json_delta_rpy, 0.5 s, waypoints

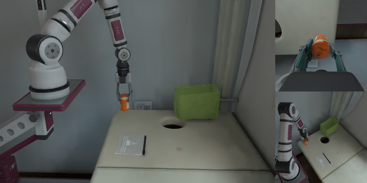R 569 287 120, 1 0 -100, -100 3 -1, 49. Camera 726 -1032 634, -6 94 -34, 100 6 -1

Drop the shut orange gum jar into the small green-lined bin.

{"arm": {"position": {"x": 159.6, "y": 17.1, "z": 109.3}, "rotation": {"roll": 0.4, "pitch": -4.3, "yaw": -0.1}, "grip": 0.32}}
